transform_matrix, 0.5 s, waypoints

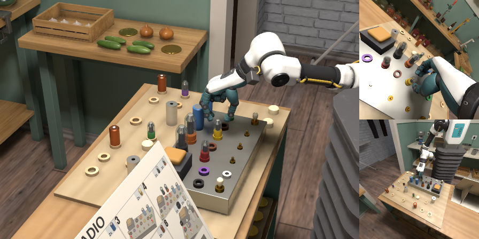R 355 -331 129, 3 0 -100, 96 -28 2, 27, tips 15 26 124, 24 68 126, 6 68 125, -10 40 65, -21 39 57. Base. Camera 483 873 882, -2 -85 -53, -100 2 0
matrix: 0.284 0.959 0.026 0.355 0.959 -0.284 0.004 -0.331 0.011 0.024 -1.000 0.129; gripper: 0.027; thumb: 0.015 0.026 0.124; index: 0.024 0.068 0.126; middle: 0.006 0.068 0.125; ring: -0.010 0.040 0.065; little: -0.021 0.039 0.057
base: 0.000 0.000 0.000

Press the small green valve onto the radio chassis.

matrix: 0.583 0.813 0.014 0.443 0.813 -0.583 -0.006 -0.365 0.004 0.015 -1.000 0.151; thumb: 0.015 0.025 0.123; index: 0.024 0.068 0.125; middle: 0.006 0.067 0.125; ring: -0.010 0.040 0.066; little: -0.021 0.039 0.060
